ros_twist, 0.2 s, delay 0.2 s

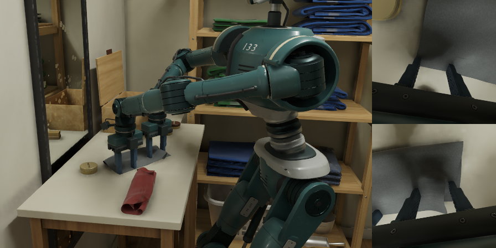R 327 -268 15, 2 -1 -100, -83 -55 -1, 54. L 445 -153 14, -1 -1 -100, -83 -55 1, 50. Base. Camera 527 1045 542, -22 -93 -30, -97 22 2

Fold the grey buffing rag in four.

right_twist: {linear: {x: -0.004, y: 0.001, z: -0.001}, angular: {x: -0.01, y: -0.03, z: 0.00}}
right_gripper: {position: 0.060}
left_twist: {linear: {x: 0.000, y: 0.000, z: 0.000}, angular: {x: 0.00, y: 0.00, z: 0.00}}
left_gripper: {position: 0.050}
cmd_vel: {linear: {x: 0.000, y: 0.000}, angular: {z: 0.00}}
